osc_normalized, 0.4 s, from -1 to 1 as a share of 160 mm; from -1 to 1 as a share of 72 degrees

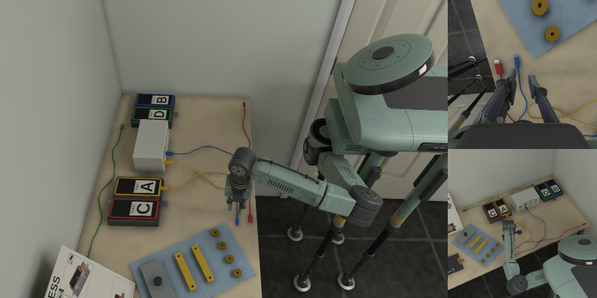R 551 225 918, 0 0 -100, 99 -11 0, 24. Base. Camera 648 881 1983, -4 -65 -76, -100 0 5

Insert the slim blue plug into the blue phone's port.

[-0.051, 0.055, -0.027, 0.000, 0.003, 0.055, 0.60, 0.000, 0.000, 0.000]
